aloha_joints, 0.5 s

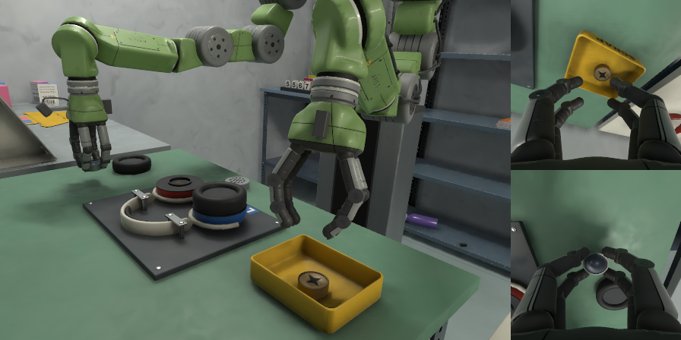R joints 1 27 47 23 139 120 -131, 640 -208 900, 0 0 -100, -1 -100 0, 17, tips 19 -16 146, 18 17 146, -18 19 146, -18 -18 146. L joints 17 -10 61 68 134 126 53, 546 343 943, 29 11 -95, -42 91 -2, 38, tips 18 27 147, 18 -27 147, -18 -27 147, -18 27 146. Torso joints 722. Base. Camera 886 617 1152, -63 -71 -32, -76 65 3
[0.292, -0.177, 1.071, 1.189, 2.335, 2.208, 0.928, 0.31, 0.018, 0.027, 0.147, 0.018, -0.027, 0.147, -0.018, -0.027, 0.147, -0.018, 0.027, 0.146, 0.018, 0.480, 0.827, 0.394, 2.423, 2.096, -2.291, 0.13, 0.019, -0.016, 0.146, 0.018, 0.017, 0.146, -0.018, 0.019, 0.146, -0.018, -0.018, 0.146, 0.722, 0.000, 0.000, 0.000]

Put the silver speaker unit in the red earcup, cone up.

[0.056, -0.341, 1.226, 1.251, 2.053, 2.518, 1.123, 0.31, 0.018, 0.028, 0.147, 0.018, -0.027, 0.147, -0.018, -0.028, 0.146, -0.018, 0.027, 0.146, -0.133, 0.277, 1.124, 0.416, 2.298, 2.291, -2.418, 0.01, 0.019, -0.008, 0.143, 0.018, 0.005, 0.141, -0.018, 0.007, 0.142, -0.018, -0.006, 0.142, 0.722, 0.000, 0.000, 0.000]
